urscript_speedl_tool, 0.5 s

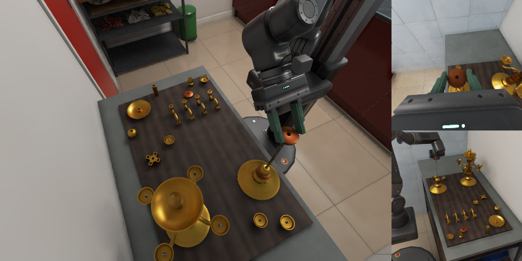R 201 385 232, 30 67 -68, -92 0 -39, 47. Base. Camera 1581, -4 84 54, 100 4 0

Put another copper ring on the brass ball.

speedl(in_tool([-0.028, 0.002, 0.032, 0.00, 0.00, 0.00]), a=5)
rq_move(169)
set_base([0.000, 0.000, 0.000])
